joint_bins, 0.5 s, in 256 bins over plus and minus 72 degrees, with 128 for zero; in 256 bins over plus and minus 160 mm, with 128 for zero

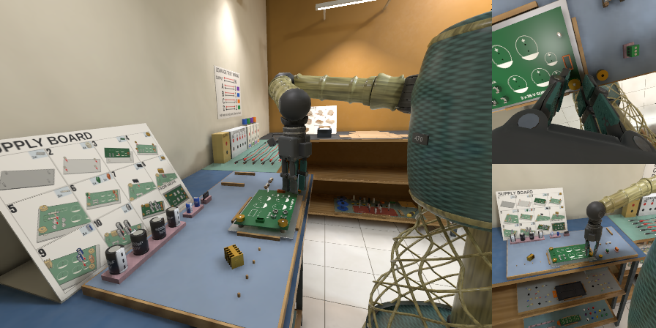R joints 101 34 77 127 -87 -80 140, 535 -10 68, 0 -1 -100, -74 -67 0, 25. Torso joints 560. Base. Camera 627 648 300, 7 -97 -24, -100 -6 -5

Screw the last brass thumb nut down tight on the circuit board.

129 129 131 129 130 126 112 75 128 128 128 128
